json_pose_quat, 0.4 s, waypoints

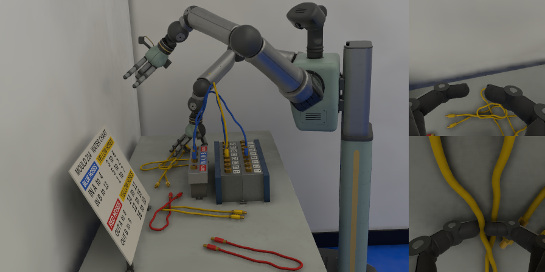R 579 -3 0, 12 -6 -99, 84 53 7, 3, tips 0 -6 128, 23 96 134, 0 15 127, -23 101 130. L 676 299 402, 71 0 -71, 0 -100 0, 17, tips 0 18 129, 23 -100 131, 0 -16 130, -23 -100 131. Base. Camera -74 1980 726, 28 -91 -30, -96 -27 -5
{"right": {"position": [0.579, -0.003, 0.000], "rotation": [0.066, 0.483, 0.873, 0.002], "gripper": 0.003, "thumb": [0.000, -0.006, 0.128], "index": [0.023, 0.096, 0.134], "middle": [0.000, 0.015, 0.127], "ring": [-0.023, 0.101, 0.130]}, "left": {"position": [0.676, 0.299, 0.402], "rotation": [0.002, 0.924, 0.000, 0.382], "gripper": 0.017, "thumb": [0.000, 0.018, 0.129], "index": [0.023, -0.100, 0.131], "middle": [0.000, -0.016, 0.130], "ring": [-0.023, -0.100, 0.131]}, "base": [0.000, 0.000, 0.000]}

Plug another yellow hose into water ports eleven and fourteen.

{"right": {"position": [0.577, -0.004, -0.004], "rotation": [0.062, 0.480, 0.875, -0.003], "gripper": 0.001, "thumb": [0.000, -0.001, 0.125], "index": [0.023, 0.088, 0.140], "middle": [0.000, 0.009, 0.126], "ring": [-0.023, 0.096, 0.134]}, "left": {"position": [0.677, 0.299, 0.402], "rotation": [0.003, 0.923, 0.001, 0.385], "index": [0.023, -0.104, 0.128], "ring": [-0.023, -0.103, 0.129]}}
